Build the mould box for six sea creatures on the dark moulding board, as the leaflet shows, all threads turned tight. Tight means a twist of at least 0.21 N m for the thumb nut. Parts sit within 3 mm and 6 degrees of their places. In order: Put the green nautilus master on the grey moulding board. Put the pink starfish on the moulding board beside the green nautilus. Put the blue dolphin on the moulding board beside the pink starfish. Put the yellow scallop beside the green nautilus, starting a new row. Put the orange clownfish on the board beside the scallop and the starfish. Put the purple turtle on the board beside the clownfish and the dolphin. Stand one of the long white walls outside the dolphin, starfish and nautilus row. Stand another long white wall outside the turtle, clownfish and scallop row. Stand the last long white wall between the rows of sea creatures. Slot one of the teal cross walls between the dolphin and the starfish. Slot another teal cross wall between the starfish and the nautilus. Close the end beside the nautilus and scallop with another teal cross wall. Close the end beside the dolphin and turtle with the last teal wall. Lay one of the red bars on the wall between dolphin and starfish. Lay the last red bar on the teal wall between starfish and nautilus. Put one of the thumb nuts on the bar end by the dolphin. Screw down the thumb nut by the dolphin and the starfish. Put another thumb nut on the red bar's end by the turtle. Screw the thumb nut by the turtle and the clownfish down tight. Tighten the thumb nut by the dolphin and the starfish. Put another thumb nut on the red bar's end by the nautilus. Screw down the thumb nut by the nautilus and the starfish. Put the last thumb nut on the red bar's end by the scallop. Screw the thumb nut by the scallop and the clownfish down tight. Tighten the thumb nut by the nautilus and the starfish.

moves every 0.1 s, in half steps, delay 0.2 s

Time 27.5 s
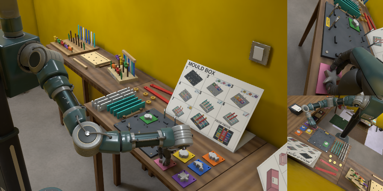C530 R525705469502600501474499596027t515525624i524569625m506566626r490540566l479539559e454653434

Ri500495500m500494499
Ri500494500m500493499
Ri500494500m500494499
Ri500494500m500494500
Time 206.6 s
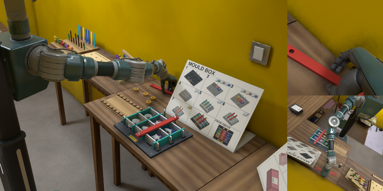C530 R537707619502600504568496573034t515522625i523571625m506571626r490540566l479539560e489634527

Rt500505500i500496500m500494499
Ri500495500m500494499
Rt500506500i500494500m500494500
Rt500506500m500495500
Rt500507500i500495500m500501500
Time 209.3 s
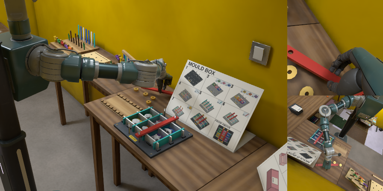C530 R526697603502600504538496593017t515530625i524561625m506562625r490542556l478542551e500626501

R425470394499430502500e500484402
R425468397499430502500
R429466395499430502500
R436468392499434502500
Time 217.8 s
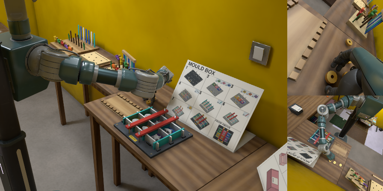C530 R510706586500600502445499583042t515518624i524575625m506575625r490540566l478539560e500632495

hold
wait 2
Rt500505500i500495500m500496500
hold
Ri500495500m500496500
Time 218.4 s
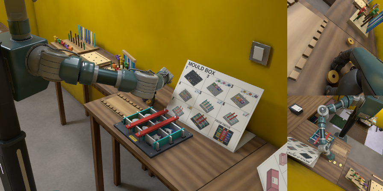C530 R510707586500600502445499583042t515518624i524575625m506575625r490540566l478539560e499633495

Rt499504500i500495500m500496500
Rt499504500i500495500m500496500
Ri500495500m500496500
Rt500504500i500495500m500496500
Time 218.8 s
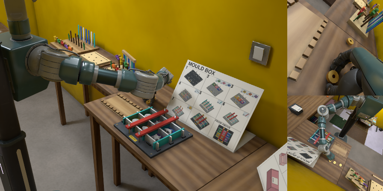C530 R510707586500600502445499583030t515523624i524568625m506569625r490540566l478539560e499633495

Rt500504500i500494500m500496500
Rt501500500i499499500m500496500
R497498498t501504499i499497499m500499500
Rt501513497i499494498m500496498r500500498l501501498
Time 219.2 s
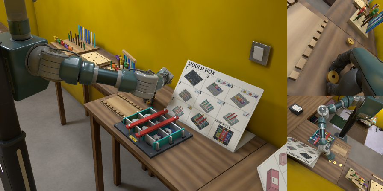C530 R510707587500600502445499583024t515526625i525564626m506565625r490540566l478539560e499633495

Rt502521494i499490497m500493497r500500497
Rt502523493i498489496m499491496l501501497
Ri498488496m499490496r500500497
Rr500500497l500500498
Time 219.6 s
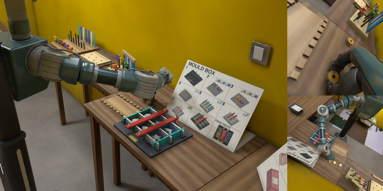C530 R510707586500600502445499583021t515528624i524563626m507565625r490540564l479540558e499633495

Rl500500498
Rr500500497l500500498
R498494499
R499480497r500501497l500501498
R504462491498502499500
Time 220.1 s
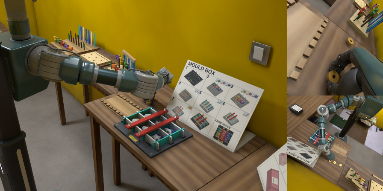C530 R510707586500600502445499583020t515528624i524563625m506564625r490540560l479540555e499633495

R518446464500504500500e511468464
R534440434500504500500r500501498l500501498
R547442411500504500500
R551446406500506500500
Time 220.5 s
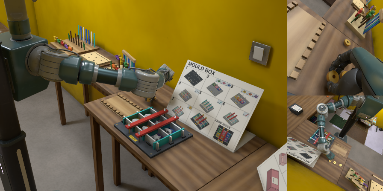C530 R511701584500600501446499584020t515528624i524563625m506564625r490541558l478541553e501630491

R553452403500506500500t501521493r499501499
R555454404500506500500
R555464400500506500500e493478437
R556472398500506500500e489478439
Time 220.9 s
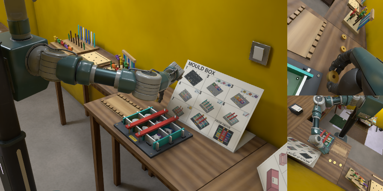C530 R522690565501600502449499586020t515528624i524563625m506564625r490542556l478542551e501624475

R558486396500506500500e489486449
R554496401499506502500e488492458
R543506420e493496475
R530512443498502499500
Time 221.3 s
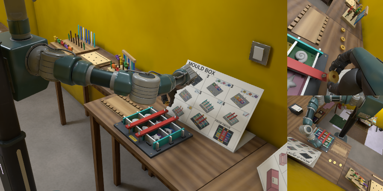C530 R533685545501600502452498588020t514528624i524563625m506564625r490542556l478542551e499620462

R513512470
R502510490
hold
hold
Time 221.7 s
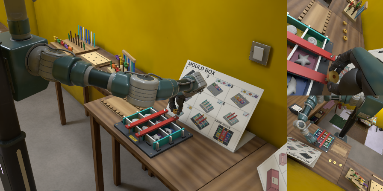C530 R541687532501600502454499589020t514528624i524563625m506564625r490542556l478542551e498619457

hold
R496500499500502500500
R494504501502502501500
R494506501
R497504501
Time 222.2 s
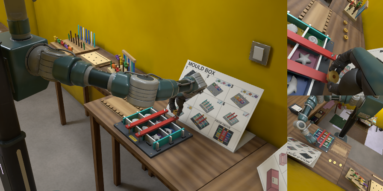C530 R541688532501600502455499589020t514528624i524563625m506564625r490542556l478542551e498619457

R498504499
R498506499
R496506499
R496506499t503521494r500501500
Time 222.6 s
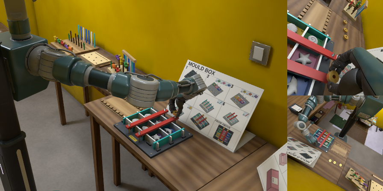C530 R541689532501600502455498589020t514528624i524563625m506564625r490542556l478542551e498620458

hold
hold
hold
R497500501
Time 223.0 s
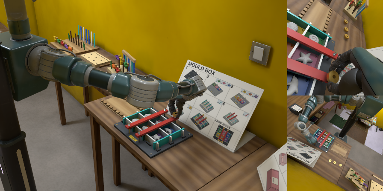C530 R540690532500600502455498589020t514528624i524563625m506564625r490543556l478542551e498620458

R497502501501500503500
R497502501
R497502498
hold
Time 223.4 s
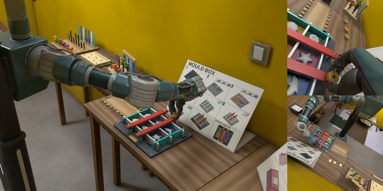C530 R541691532499600502455498589020t514528624i524562625m506564625r490543556l478542551e498620458

hold
R496500499t502516495i498492497m500492497
Rt501506499i499497499m500497499
Rt500499500i500501500m500501500
Rt500499500i500501500
Rt500499500i500502500m500502500
Rt500498500i500502500m500502500
Rt501496500i500506500m500505500r500499501l500499501
Rt501497500r500497503l500500503
Rm500502500r500498506l500499504
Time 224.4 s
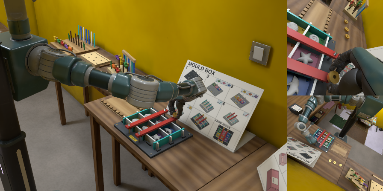C530 R540692532499600502455498589025t514525624i524565625m506567625r490543556l478542551e498621458

hold
Rt500501500r500500503l501498505
Rm501500500r500500502l501498503
R498498499r500500502l501499503
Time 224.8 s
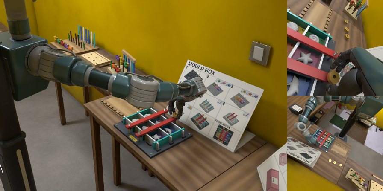C530 R540692532499600502455497589032t515523624i524570625m506571625r490540561l478541555e498621458

Rr500500502
Rr500500502l501500502
Rr500500502
R505498503498500499500
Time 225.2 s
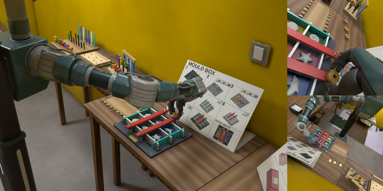C530 R541691532499600502455497589032t515523624i524570625m507570625r490540564l479539559e498621459

R519496511498500496500
R524494522
R512494528
R479498512
R441498483
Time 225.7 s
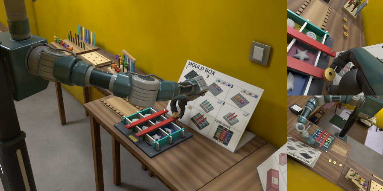C530 R544691534500600502455499589032t515523624i524570625m507570625r490540566l479539560e499622462

R438498457
R467498446t505504500
R520498468
R563500507t501501500
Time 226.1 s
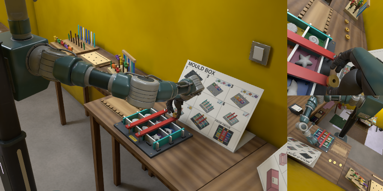C530 R537691533501600501455499589035t512520625i524570625m507570625r490540566l479539560e497620456

R564500542m499498500
R528502551m498492499e518510561
R477498530i498495500m499497500
R430496493m500499500
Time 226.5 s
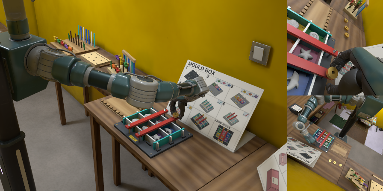C530 R544691532500600502455499589035t515524625i525574626m507572626r490540566l479539560e498622462

R432496458i499500500m500501500
R467498446
R522498469t503503500
R565500508i501500500
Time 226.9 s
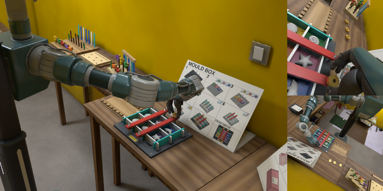C530 R537691532501600501455499589034t512520625i523570626m506570626r490540566l479539560e497619455

R564500542m500497499
R528502551m499492498
R475500529i499495499
R430496493m500499500
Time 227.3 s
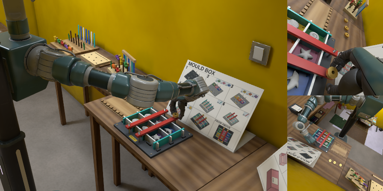C530 R544691532500600502455499589035t515523625i525575626m506572626r490540566l479539560e499622462

R434496459m500501501
R468498448m500501500
R522498469i500501500
R565500508e517514556
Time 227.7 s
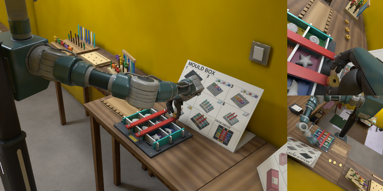C530 R537691532501600501455499589034t513520625i524570625m506570625r490540566l479539560e497620455

R562500541
R531500551m499492499
R475500529i498495500m500497500
R430496493i499498500m500499500
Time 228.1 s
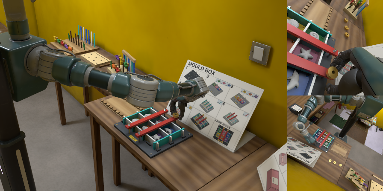C530 R544691532500600502455498589035t515523625i525575626m506572625r490540566l479539560e499621462

R432496458i500499500m500501500
R467498446
R521498470
R565500508
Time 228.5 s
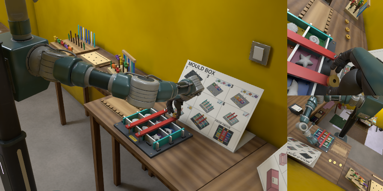C530 R537691532501600501455499589034t513520625i523570625m506570625r490540566l479539560e497620455

R564500542
R531500551m499492499
R477500530m500497500
R430498493m500499500e487480449
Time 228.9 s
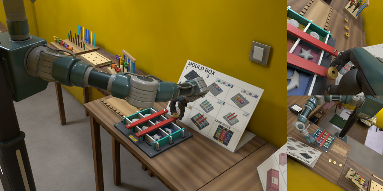C530 R544691532500600502455499589035t515523625i525574626m506573626r490540566l479539560e499622462

R432496458
R466496447m500501500
R521500470
R565500508
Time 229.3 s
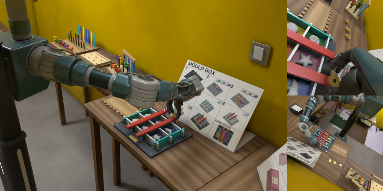C530 R537691532501600501455499589034t513520625i524570625m506570625r490540566l479539560e497619455

R564500542
R529500549m499492498
R477500530m500497499
R431498491m500499500
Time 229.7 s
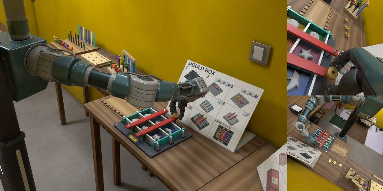C530 R544691532500600502455499589035t515523625i525574626m507572626r490540566l479539560e499622462

R432496458m500501500
R466498447
R521498470
R565500508e521514561
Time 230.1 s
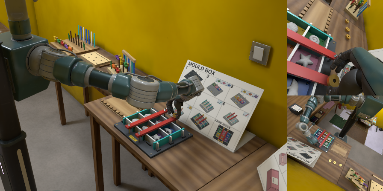C530 R537692532501600501455499589034t513521625i524570625m507570625r490540566l479539560e497620455

R564500542
R531500551m498492499
R476500527m499497500
R431496491m500499500
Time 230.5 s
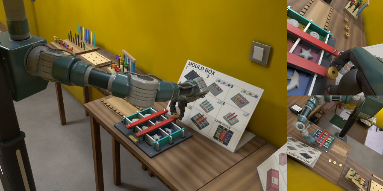C530 R544691532500600502455498589035t515523625i525574626m507573625r490540566l479539560e499621462

R431496459
R466498447
R522498472t502503499m500501500
R565500508
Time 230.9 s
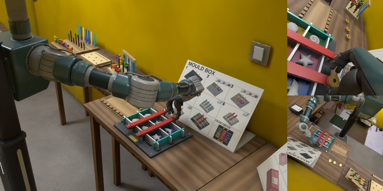C530 R537692532501600501455499589034t513521625i524570625m506570625r490540566l479539560e497620456

R564500542
R529500549m499493499
R475500529
R430496493m500499500
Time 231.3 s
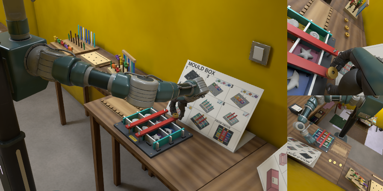C530 R544692532500600502455499589034t515524624i525574626m506572625r490540566l479539560e499622462

R434496459
R468498448
R521498470t503503500
R563500507t501501500e519514557
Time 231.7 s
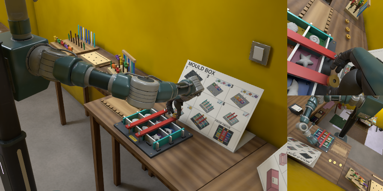C530 R537692532501600501455499589034t513521624i524570625m506570625r490540566l479539560e497620455

R563500539e526518582
R531500551
R477500530
R430498493
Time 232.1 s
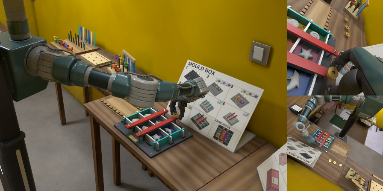C530 R544692532500600502455498589034t515524624i525574626m507572626r490540566l479539560e499621462

R432496458
R466498447
R522498472
R565500508
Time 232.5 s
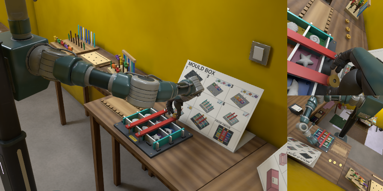C530 R537692532501600501455499589034t513521624i524570625m506570625r490540566l479539560e497620456

R568498528
R543500518
hold
Ri499495499
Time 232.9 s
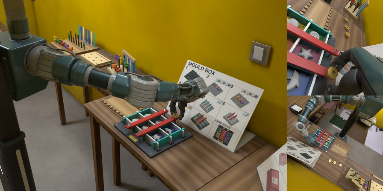C530 R544692532500600502454499589035t515523624i525575626m506572626r490540566l479539560e499622462

R495496497i499495499
R494498501i499493499
R486498520
R473498532i500493499
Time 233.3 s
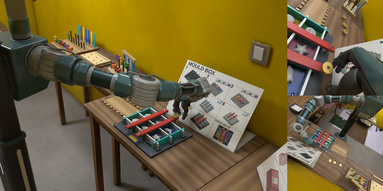C530 R547692532501600502455499589033t515524624i523574626m506570625r490540566l479539560e499622463

R445498513i500495499
R428498477i501501500
R449498450t501501500i501503500
R490498454t504505500
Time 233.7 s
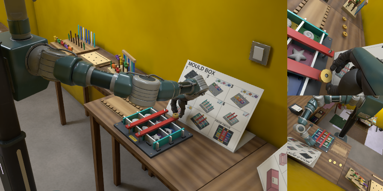C530 R542692536501600501455499589031t514522624i523567625m506570625r490540566l479539560e499622462

R545500488t501502500i500502501e512506532
R570500522
R551498535
R508500523t500499500i499496499m499495499
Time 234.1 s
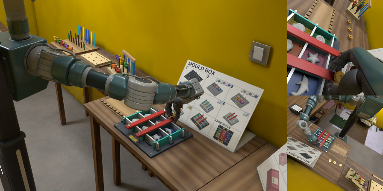C530 R539692528500600502455499589033t515524624i524570625m507575626r490540566l479539560e497620455

R476498503i499495499m500499500
R468496490i500499499
R475498490
hold
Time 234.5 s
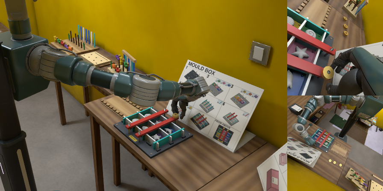C530 R544692534500600501455499589031t515523624i524570625m506570625r490540566l479539560e499621462

R494498501
R497498501
hold
hold
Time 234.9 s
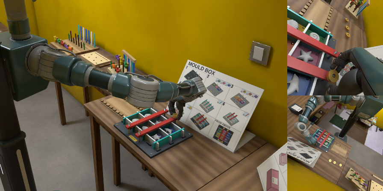C530 R541692532501600501455499589032t515523624i524570625m506570625r490540566l479539560e498621459

R494480505
R489464516500502500500
R473462549501510498500
R457476580500518500500
R445488600500522500500
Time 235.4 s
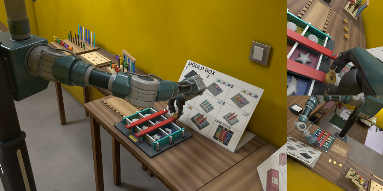C530 R540689534501600502455499590032t515523624i524570625m506570625r490540566l479539560e498620458

R443494607500522500500e513498541
R446500609500524500500
R454500612501524498500
R467504614501524498500
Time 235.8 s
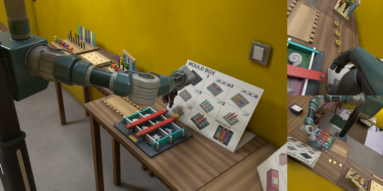C530 R531686552500600501468499595032t515523624i524570625m506570625r490540566l479539560e499620463

R479508617501524498500
R494512617500524500500
R503514614500522500500
R510512602501520498500e495510599
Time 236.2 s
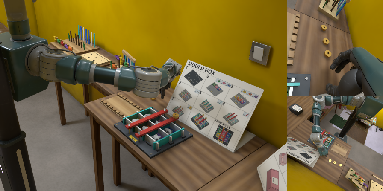C530 R525687575501600501484499599032t515523624i524570625m506570625r490540566l479539560e502621477

R507510581501516498500e492506582
R504504547501510498500
R500500517
hold
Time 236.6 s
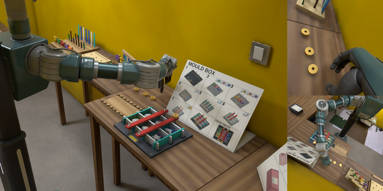C530 R527690595500600501497499600032t515523624i524570625m506570625r490540566l479539560e501623496

hold
hold
B496499500
B483497500
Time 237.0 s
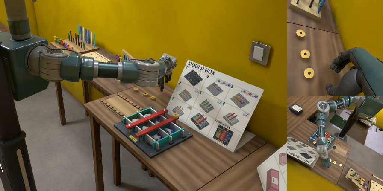C530 R527690598500600502499498600032t515523624i524570625m506570625r490540566l479539560e501623499

B467494500
B456492500
B458492499
B470495499
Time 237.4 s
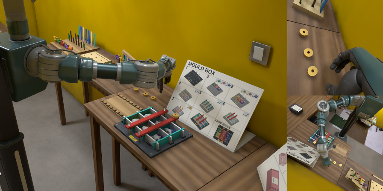C530 R525691594500600501499499600032t515523624i524570625m506570625r490540566l479539560e499623493

hold
hold
hold
hold
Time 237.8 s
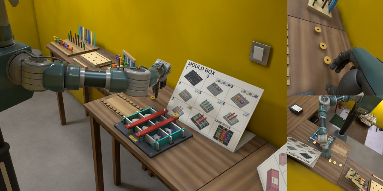C530 R518689579501600502499498600032t515523624i524570625m506570625r490540566l479539560e492623482

hold
hold
hold
hold
